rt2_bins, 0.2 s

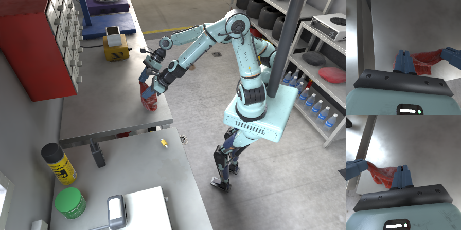R 513 305 105, 29 63 -72, 90 -44 -2, 3. L 423 397 101, 61 33 -72, 52 -86 4, 3. Camera -149 1052 844, 37 -59 -72, -85 -53 0

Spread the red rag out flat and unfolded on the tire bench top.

0 133 129 138 133 126 120 245 134 133 138 130 124 119 245
